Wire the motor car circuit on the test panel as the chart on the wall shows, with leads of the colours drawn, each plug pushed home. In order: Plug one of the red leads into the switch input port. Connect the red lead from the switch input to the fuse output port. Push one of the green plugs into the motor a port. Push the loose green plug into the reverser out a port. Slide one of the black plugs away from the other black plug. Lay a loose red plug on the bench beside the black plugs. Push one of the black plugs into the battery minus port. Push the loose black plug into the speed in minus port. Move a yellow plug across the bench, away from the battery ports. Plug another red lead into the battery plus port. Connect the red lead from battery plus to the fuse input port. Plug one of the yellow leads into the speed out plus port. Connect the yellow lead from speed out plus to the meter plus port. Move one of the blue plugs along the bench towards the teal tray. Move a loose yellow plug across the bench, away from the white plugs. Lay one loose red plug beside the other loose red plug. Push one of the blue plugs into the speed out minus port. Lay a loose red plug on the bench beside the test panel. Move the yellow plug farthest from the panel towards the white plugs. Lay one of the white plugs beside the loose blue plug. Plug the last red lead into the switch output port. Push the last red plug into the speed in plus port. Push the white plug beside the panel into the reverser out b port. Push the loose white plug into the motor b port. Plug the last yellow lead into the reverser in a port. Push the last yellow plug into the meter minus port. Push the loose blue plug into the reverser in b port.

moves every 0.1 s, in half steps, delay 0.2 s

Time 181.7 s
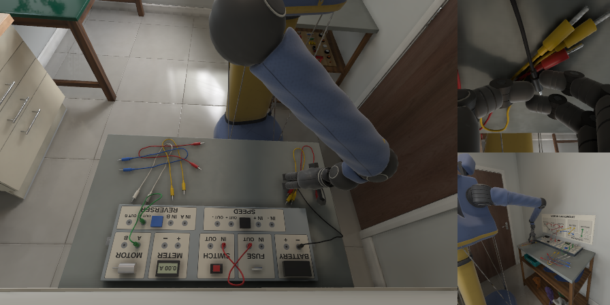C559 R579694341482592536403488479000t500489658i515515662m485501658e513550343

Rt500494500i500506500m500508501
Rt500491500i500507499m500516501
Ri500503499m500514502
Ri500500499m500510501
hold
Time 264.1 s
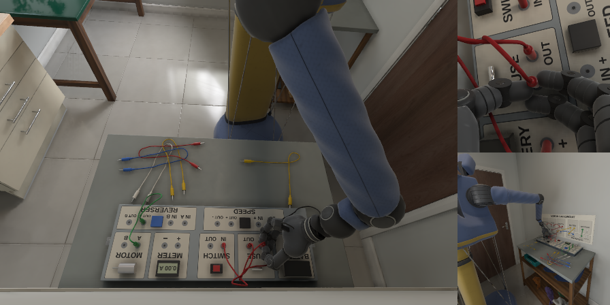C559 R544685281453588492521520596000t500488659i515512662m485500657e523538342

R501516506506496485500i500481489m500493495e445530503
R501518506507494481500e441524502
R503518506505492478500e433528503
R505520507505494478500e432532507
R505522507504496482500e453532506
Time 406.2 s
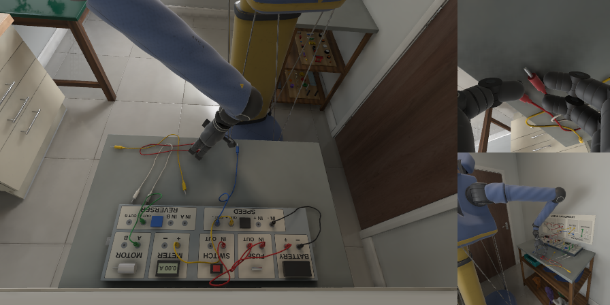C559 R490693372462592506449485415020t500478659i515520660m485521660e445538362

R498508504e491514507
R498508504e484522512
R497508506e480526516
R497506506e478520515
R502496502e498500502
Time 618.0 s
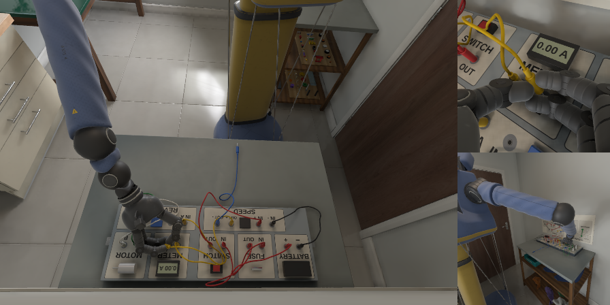C559 R471684281547570447414523454000t500489659i515511661m485501658e400569418

R489502511519504512500
R489502511519506512500
R493504511521506513500
R491504511521506513500
hold
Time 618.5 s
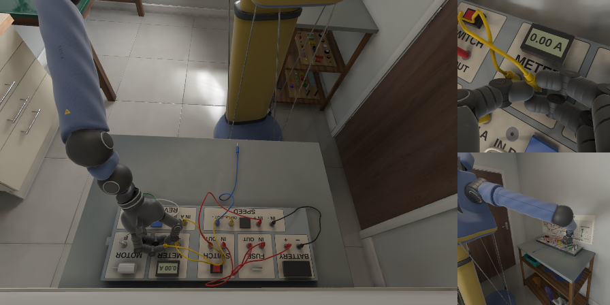C559 R469684281538582457410522462000t500488659i515511661m485500658e404573415

hold
R499500504504500502500
R501500504
hold
Re510522503
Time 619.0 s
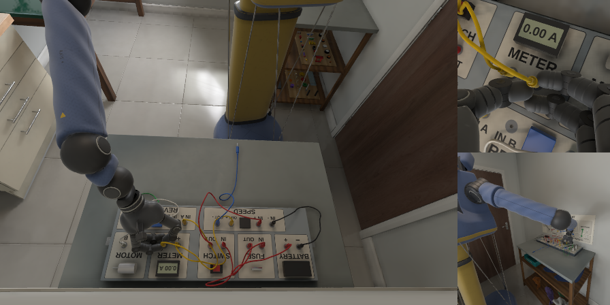C559 R468685282532587464408520467000t500488660i515512662m485500658e407578413

Rt500513492i500487493m500496497
R499500506t500518488i500483490m500492494
R499502506502500502500t500519487i500482489m500491494
R499506506505500505500
R499508504507498509500i500481489
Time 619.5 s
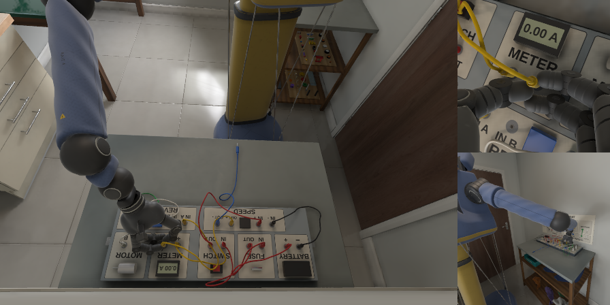C559 R468685282532588465408520467000t500488660i515512662m485499658e408580414

R499510504510496513500
R499516504514496516500
R499520504516494516500
R499520504516494516500
R497520506512496514500
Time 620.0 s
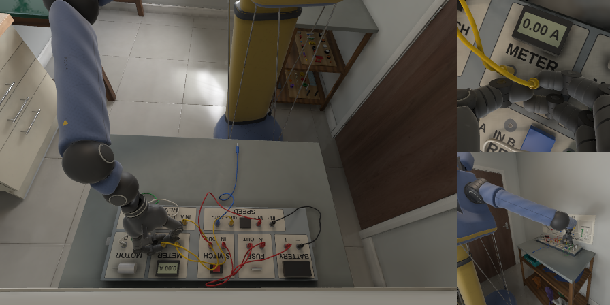C559 R468687282525592472407515466000t500489659i515513662m485499658e412580407

R497516506509498509500
hold
hold
R495510507t500515491i500484492m500494496
R495506507t500506497i500494497m500498498
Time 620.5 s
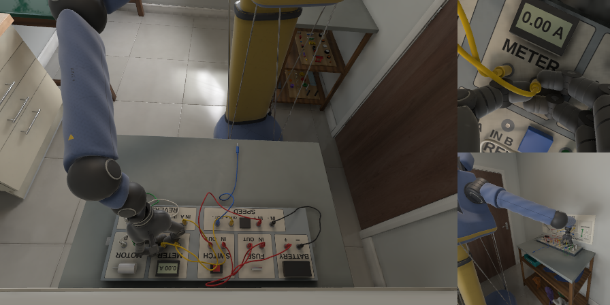C559 R468688282518596480407509464000t500489658i515513662m485498657e418581400

R495498507t500499500i500501500m500501500
R497490506t500498500i500502500m500502500
R499476506t500497500i500503500m500503500
R499462506t500497499i500504499m500504500
R497452508t500490500i500510499m500517502
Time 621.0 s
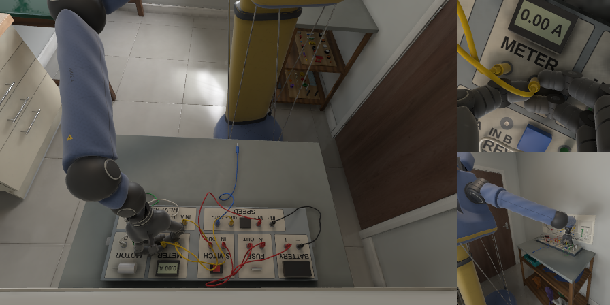C559 R467688283517597481407509464000t500487659i515514662m485499657e418581400

R497448510t500482501i500516499m500521502e498504504
R492442513t500479504i500518502m500527504e500520512
R492438515t500487502i500512501m500521503e504528515
R490434517t500494500m500514502e510532513
R490436517e517540510
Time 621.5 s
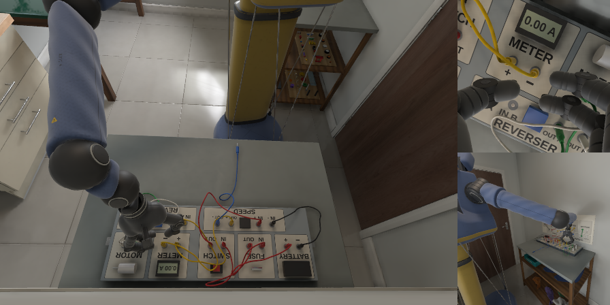C559 R466676285517597480407509464034t500469660i515530661m485521660e415580403

R490446513e516534504
R495466509502498500500e510516497
R499484504
hold
R504498502500500500500
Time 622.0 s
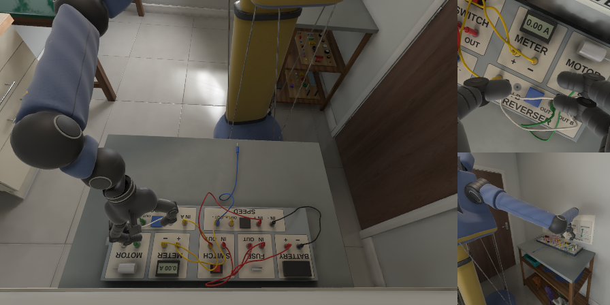C559 R463661288517597480407509463050t500463660i515536662m485535662e416587407

hold
R502492502t500505498i500496498m500496498
R498478500498498500500t500513498i500488498m500488498
R498478500m500489499
R500488502t500506500i500489500m500493500
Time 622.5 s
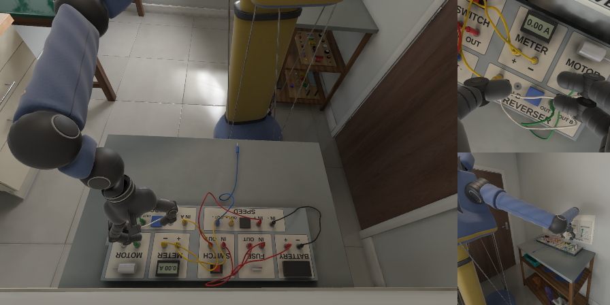C559 R463661288517597481408509463050t500463660i515536662m485535662e416586407

Rt500503500i500495500m500495500
Ri500496500m500496500
hold
Rt500498500i500499500m500499500
Rt500502499i500497499m500497499
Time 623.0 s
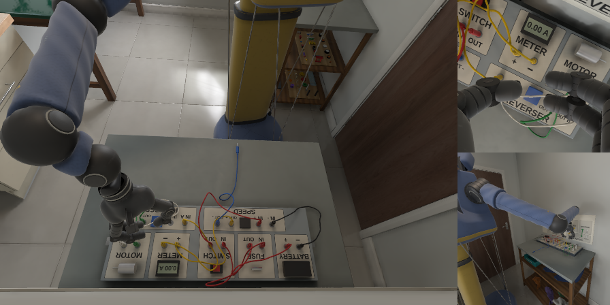C559 R462658287518596480408509462024t500476659i515522660m485522660e416585407

R504496502t500501500i500499500m500499500
R506496503500498500500t500504499i500497499m500497499
R508496503500494500500t500501500i500501500m500501500e501494494
R510494501498492502500
R512492502498488502500t500500501
R516494504498486502500
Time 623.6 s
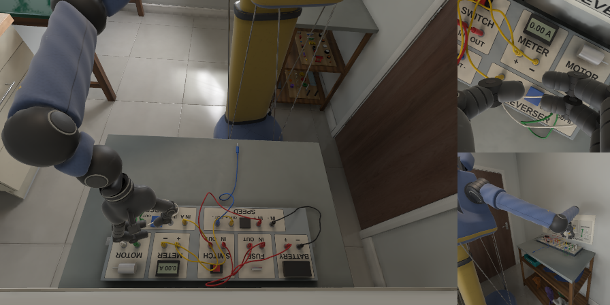C559 R463658287518596481409509460019t500478658i515519660m485519659e415585407

R520494503498484502500
R524494501498480504500e506494489
R526492501496478503500e504492488
R528490502496476503500e505494491
R530492504496474503500e507496489
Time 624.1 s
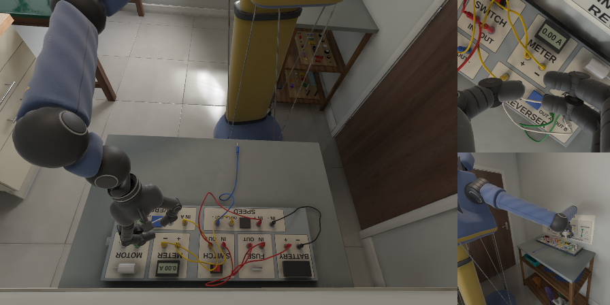C559 R468658287519596481416505445020t500478659i515520660m485520660e416584405

R532492504496470503500e508496487
R536492505496466503500e508496487
R538490505494466503500e508494487
R539490507494464503500e508492487
R541490507494460503500e508492485
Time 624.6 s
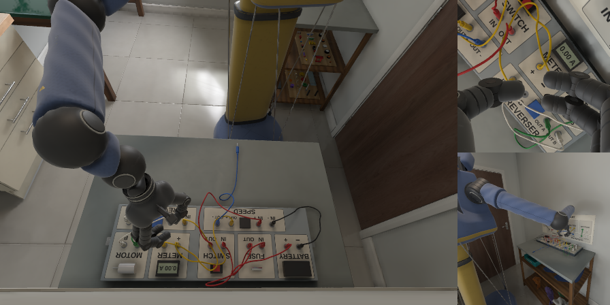C559 R477656287521596482435500424020t500478659i515520660m485520660e417582402

R541490507493458505500e508492483
R543492510493458505500e508490483
R545490510491456505500e508488483
R547490512491452505500e508490483
R547490514491450505500e510490481
